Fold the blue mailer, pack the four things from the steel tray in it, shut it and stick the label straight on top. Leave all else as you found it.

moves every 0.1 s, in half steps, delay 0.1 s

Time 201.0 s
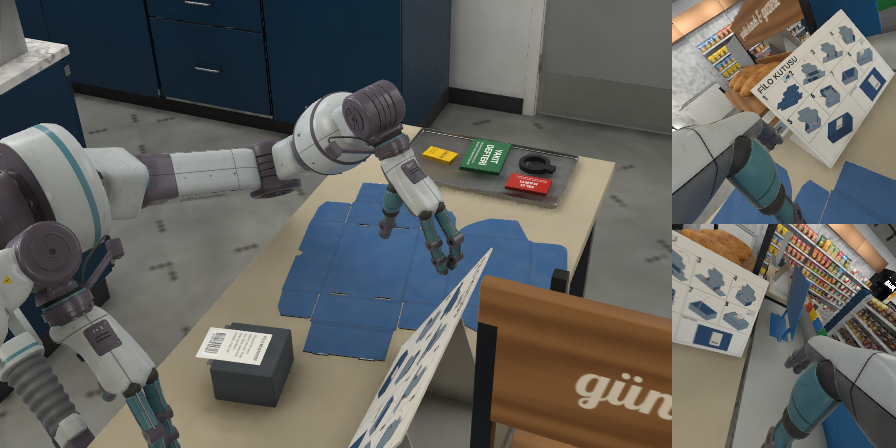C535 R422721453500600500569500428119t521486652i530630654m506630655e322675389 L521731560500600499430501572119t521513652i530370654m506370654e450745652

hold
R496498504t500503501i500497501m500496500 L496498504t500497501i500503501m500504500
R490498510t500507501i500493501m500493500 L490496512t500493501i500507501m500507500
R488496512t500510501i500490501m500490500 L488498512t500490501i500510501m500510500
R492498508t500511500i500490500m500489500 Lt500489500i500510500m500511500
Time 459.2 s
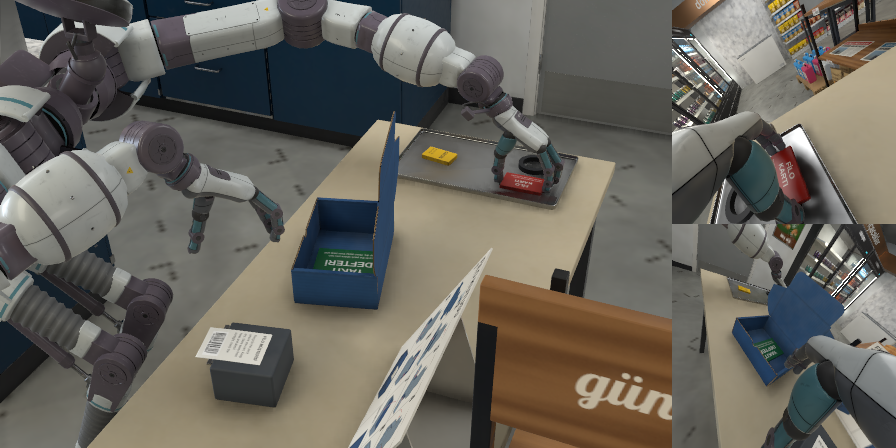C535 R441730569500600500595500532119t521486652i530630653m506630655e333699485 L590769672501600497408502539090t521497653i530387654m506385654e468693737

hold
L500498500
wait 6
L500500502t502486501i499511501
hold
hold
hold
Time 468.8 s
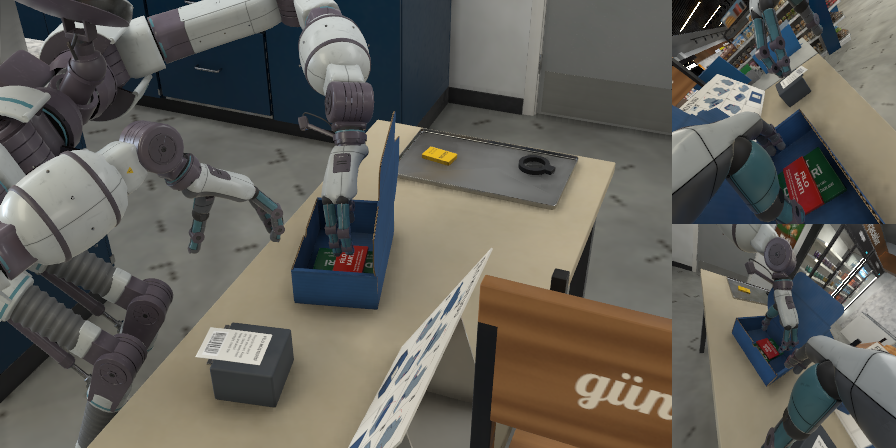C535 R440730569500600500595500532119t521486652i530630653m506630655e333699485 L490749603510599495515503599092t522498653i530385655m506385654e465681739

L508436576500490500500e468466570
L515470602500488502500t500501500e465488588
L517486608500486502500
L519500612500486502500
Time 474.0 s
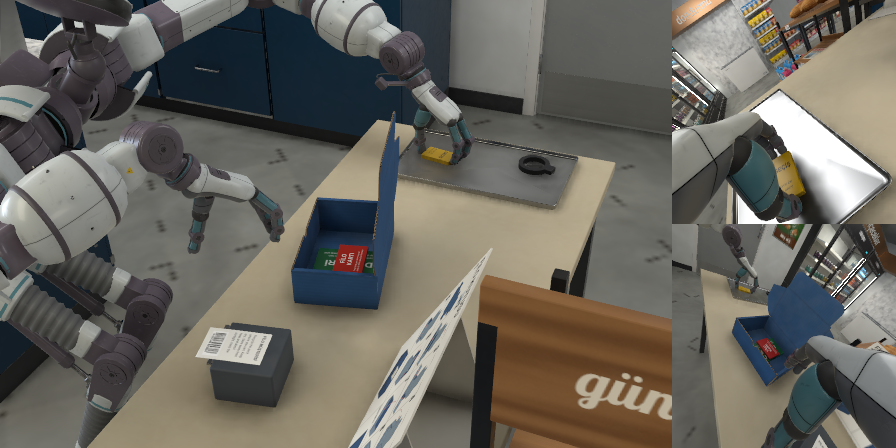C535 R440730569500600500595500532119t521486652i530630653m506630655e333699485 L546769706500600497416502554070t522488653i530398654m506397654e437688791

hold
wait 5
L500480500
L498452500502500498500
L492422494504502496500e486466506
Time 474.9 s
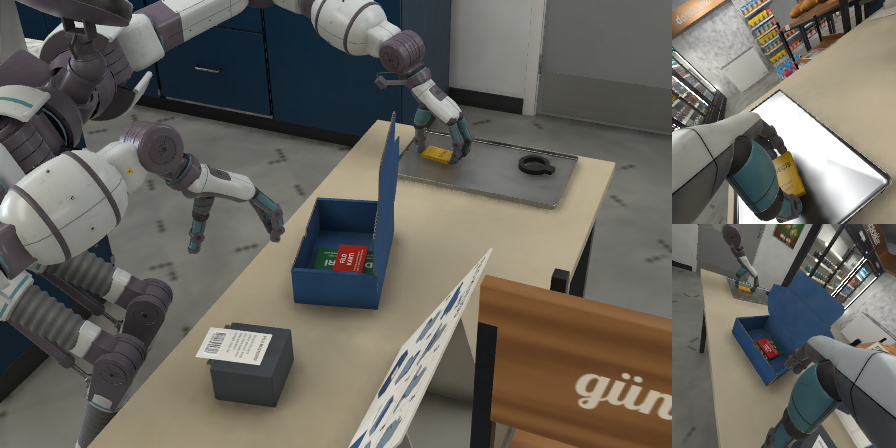C535 R441730569500600500595500532119t521486652i530630653m506630655e333699485 L546766706500600497416502554070t522488653i530398655m506397654e437688791

L478410484506506494500e484460506
L456416466504516494500e480464510
L436432452504524496500
L424448444502530498500
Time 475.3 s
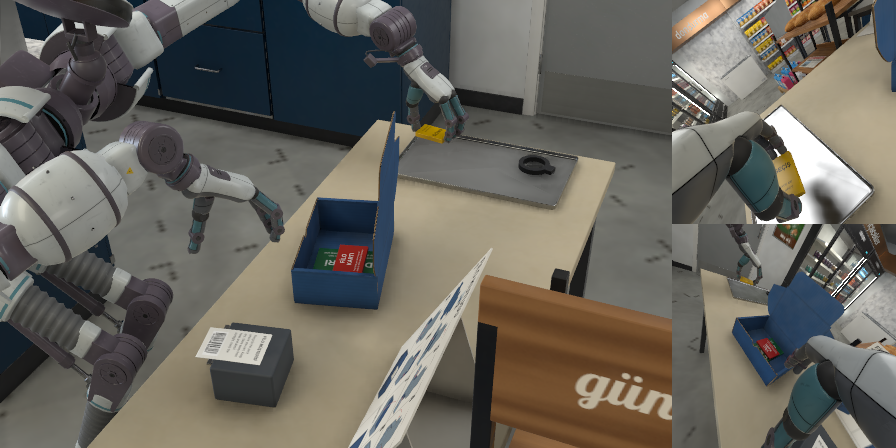C535 R440730569500600500595500532119t521486652i530630653m506630655e333699485 L540750702505600500420504560070t522488653i530398655m506397654e434681793

L420454440502532500500
L418462438502534500500
L420466434502536500500e494488502
L426478436500538500500e502494496
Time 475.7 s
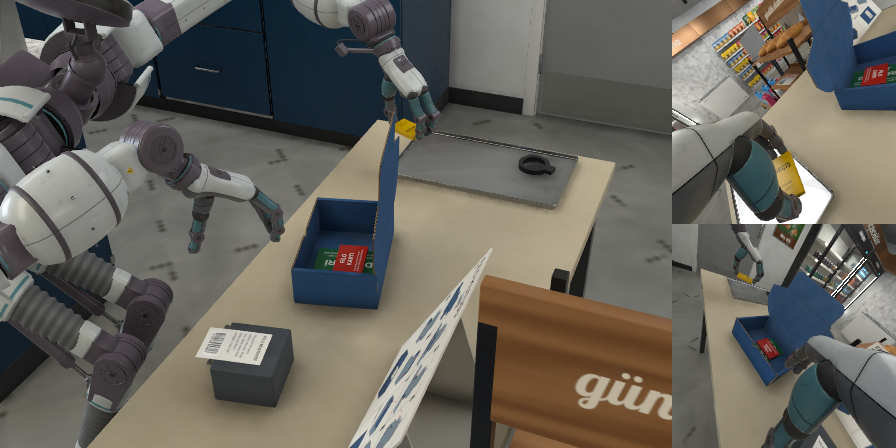C535 R441730569500600500595500532119t521486652i530630653m506630655e333699485 L524741690507600501435503576070t522488653i530398655m506397654e430679796

L434486436500540500500e508496492
L440496440500540500500t500487500
L444498440500540498500
L444502438502540498500
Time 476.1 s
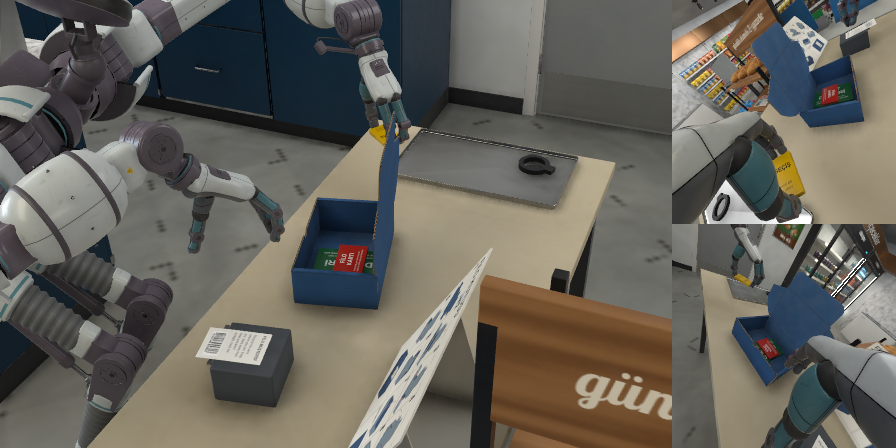C535 R441730569500600500595500532119t521486652i530630653m506630655e333699485 L511738678509600500458503591070t522488653i530398655m506397654e431678795

L448500432502538498500e526502476
L452504420500536500500e536494462
L457504406500532500500e546490448
L467504396500526500500e554492436
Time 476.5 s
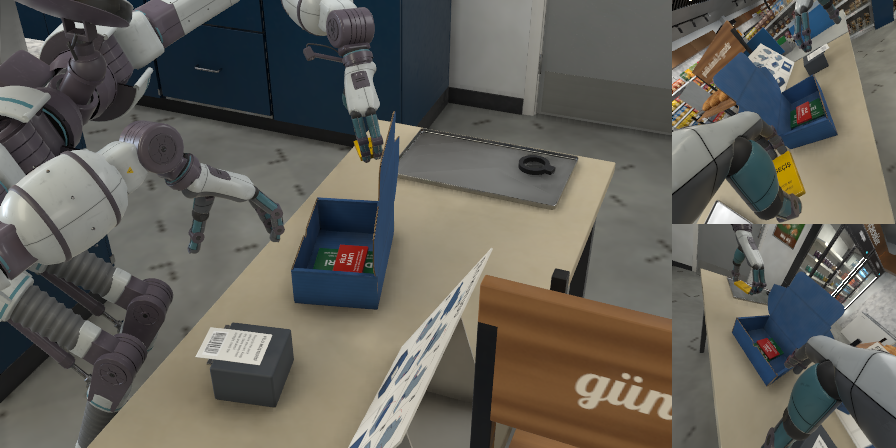C535 R441730569500600500595500532119t521486652i530630653m506630655e333699485 L500738663511599499483503599070t522488653i530398655m506397654e437678789

L475504392500520500500e556492428
L483504390500516500500e556492422
L485504390498514500500e554488414
L483504390498514500500e550490414
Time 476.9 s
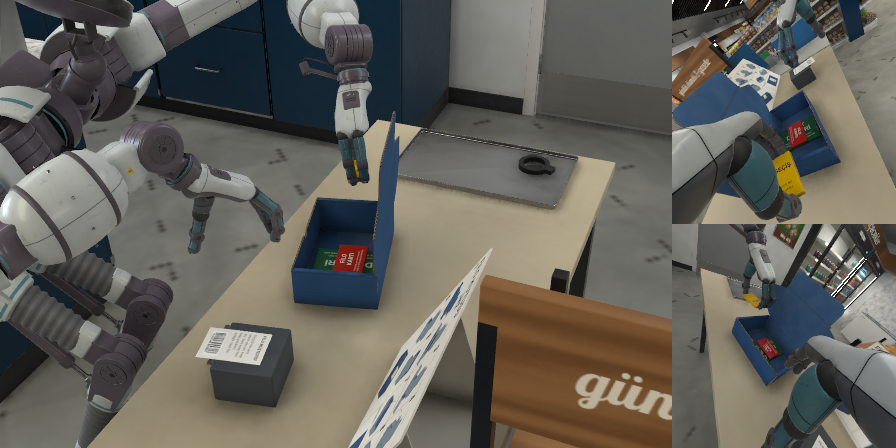C535 R441730569500600500595500532119t521486652i530630653m506630655e333699485 L495739641511599498497502600070t522488653i530398655m506397654e448676775

L483504392498514500500e547498412
L483504392500514500500e545502408
L485506392500514500500e541502406
L483506390498514500500e537504404
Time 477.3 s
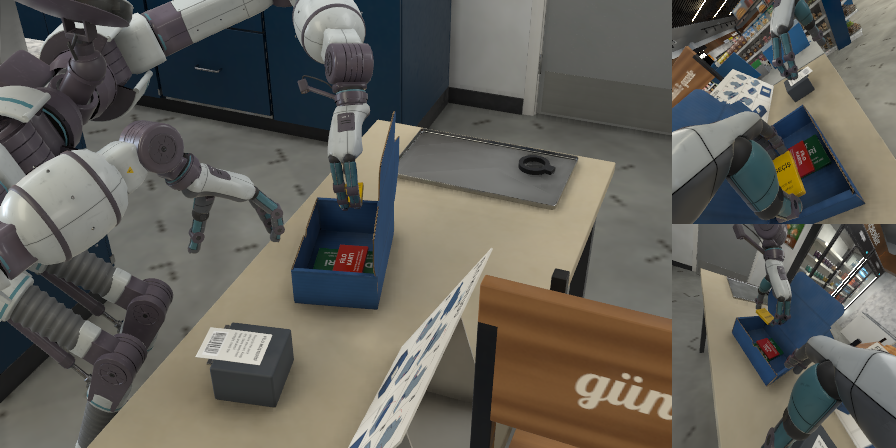C535 R441730569500600500595500532119t521486652i530630653m506630655e333699485 L492740619510599497507502600070t522488653i530398655m506397654e458675756

L485502396498514498500e531504408
L490502434e518500442
L496500474
L500498502498500500500
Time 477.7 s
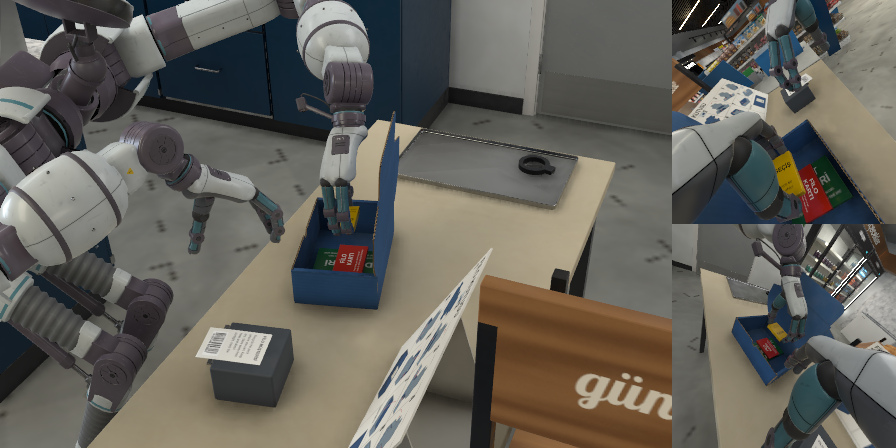C535 R441730569500600500595500532119t521486652i530630653m506630655e333700485 L489741601510599497515502599070t522488653i530398655m506397654e464675738

hold
hold
L504540496
L506580492e512536488
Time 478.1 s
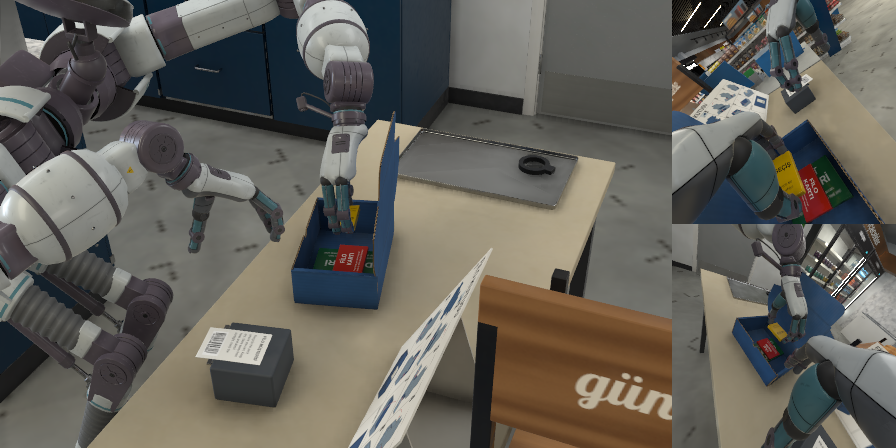C535 R441730570500600500595500532119t521486652i530630653m506630655e333699485 L490741602510599496515503599070t522488653i530398655m506397654e464676739

L504602496e514542488
L504588498t499487499m501505500e510540492
L500568502e508532494
L498544500e504520498
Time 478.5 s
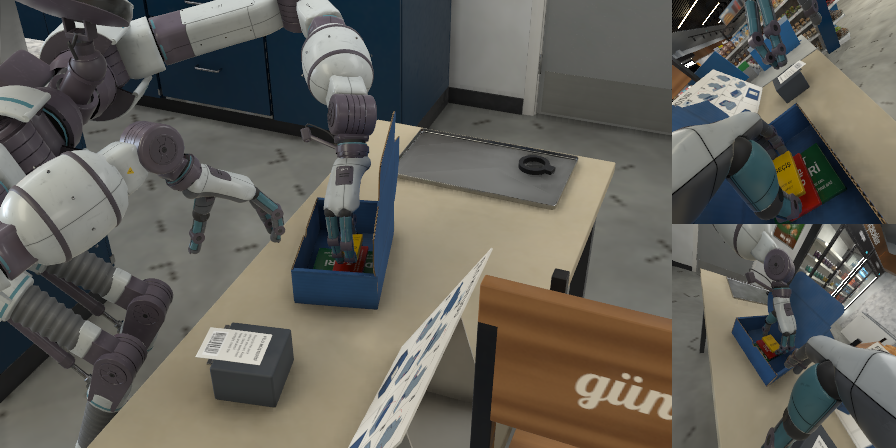C535 R441730569500600500595500532119t521486652i530630653m506630655e333699485 L491759601510599496515503599070t521488653i530398655m506397655e466683737

L498520500
L500504500
hold
hold
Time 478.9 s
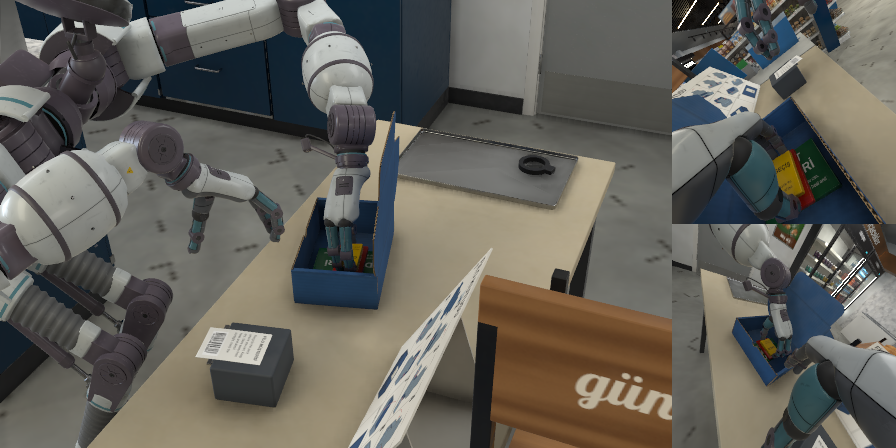C535 R440730569500600500595500532119t521486652i530630653m506630655e333699485 L490763601510599496515503599070t520488653i530398655m506397655e467686736

hold
Lt501494500i500504500m500503500
Lt499500500i500501500m500501500
Lt500501500i500499500m500499500
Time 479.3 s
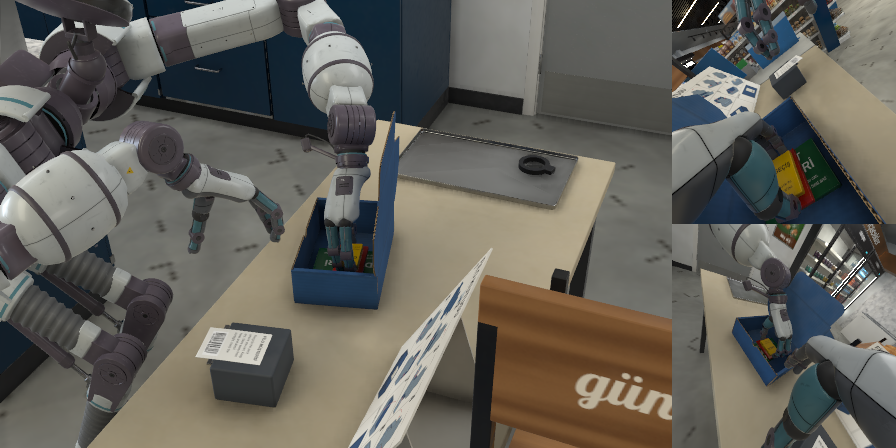C535 R441730569500600500595500532119t521486652i530630653m506630655e333699485 L490763601510599496515503599071t521488653i530398655m506396655e467686736

hold
Lt500501500i500499500m500499500
Li500499500m500498500
Lt500505500i500494500m500495500
Lt501504500
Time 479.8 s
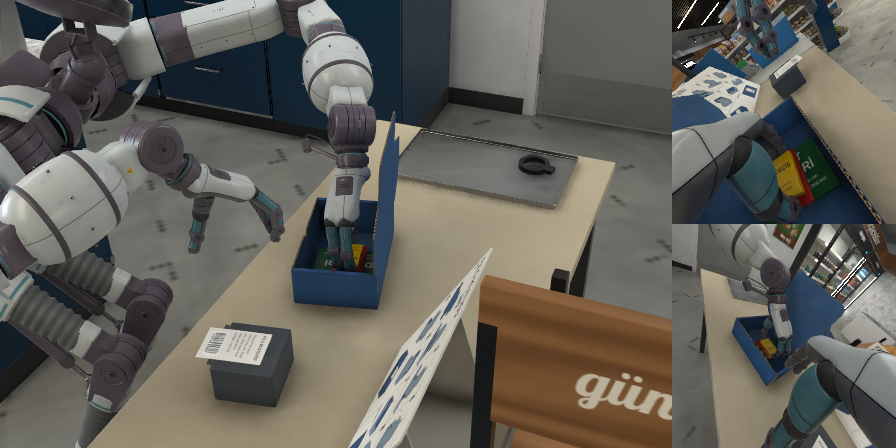C535 R441730569500600500595500532119t521486652i530630653m506630655e333699485 L490764601510599496515503599075t520491653i530396655m506395655e467686737

Lt501502500i500496500
hold
Lm499500499
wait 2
L498456500t500503500i500497500m500497500
